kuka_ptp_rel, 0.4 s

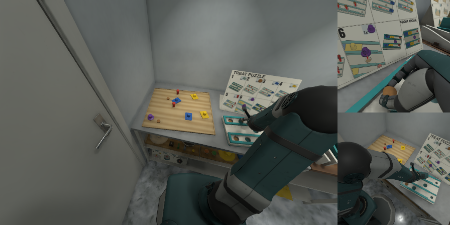R joints 32 23 126 -18 48, 546 -261 64, 53 20 -83, 36 -93 0, 11, tips 16 28 124, 15 64 125, 6 45 64. Torso joints 530. Base. Camera 17 183 678, 64 9 -76, 14 -99 0

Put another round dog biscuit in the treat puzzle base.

PTP_REL {A1 -0.06, A2 2.76, A3 -0.72, A4 -2.06, A5 0.04}
GRIP(0.0)
